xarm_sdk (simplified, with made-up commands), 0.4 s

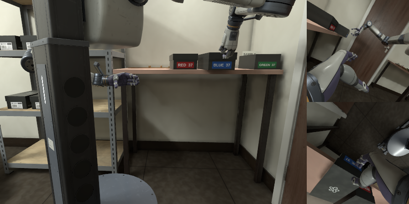R 662 -208 925, 67 63 -39, -31 -24 -92, 38, tips 15 20 124, 24 73 125, 6 73 125, -10 40 66, -21 39 60. L 238 122 764, -30 -93 -23, -87 37 -34, 96, tips 15 12 123, 21 -106 124, 4 -106 125, -13 -107 122, -28 -104 102. Base. Camera -331 -584 854, 72 66 -21, 67 -74 0
right.set_servo_cartesian([662.2, -208.3, 925.3, -113.1, 1.9, -47.4])
right.set_gripper_position(340)
right.move_thumb(14.8, 20.0, 124.3)
right.move_index(23.6, 73.4, 125.4)
right.move_middle(6.3, 73.5, 125.3)
right.move_ring(-9.8, 40.2, 65.8)
right.move_little(-21.5, 39.4, 59.6)
left.set_servo_cartesian([237.6, 122.4, 764.2, -124.7, -65.7, -165.6])
left.set_gripper_position(850)
left.move_thumb(15.0, 12.0, 123.1)
left.move_index(21.1, -105.7, 124.2)
left.move_middle(4.0, -106.2, 125.3)
left.move_ring(-12.5, -106.9, 121.5)
left.move_little(-28.1, -104.4, 102.2)
base.move(0.0, 0.0, 0.0)

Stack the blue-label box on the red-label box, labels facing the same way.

right.set_servo_cartesian([686.2, -151.3, 925.3, -113.1, 1.8, -43.5])
right.set_gripper_position(338)
right.move_thumb(14.6, 20.2, 124.3)
right.move_index(23.4, 73.5, 125.4)
right.move_middle(6.3, 73.8, 125.2)
right.move_ring(-9.8, 40.1, 65.8)
right.move_little(-21.3, 39.3, 59.1)
left.set_servo_cartesian([237.3, 122.5, 764.4, -124.8, -65.7, -165.5])
base.move(-11.8, -9.0, -3.6)
